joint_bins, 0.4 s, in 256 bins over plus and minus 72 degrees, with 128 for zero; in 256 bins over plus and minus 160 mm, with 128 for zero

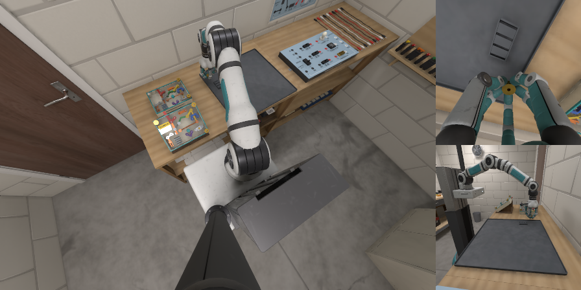R joints 17 63 59 0 57 -77, 727 -205 60, 0 0 -100, 51 86 1, 20, tips 0 -17 146, 17 -5 146, 12 15 146, -10 14 146, -16 -6 146. Torso joints 765. Base. Camera -9 156 825, 31 -18 -93, -51 -86 0

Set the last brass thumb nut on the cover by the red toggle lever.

118 129 123 128 132 82 8 128 128 128 128 128 128 128 128 128 128 128 128 128 128 128 128 128 128 128
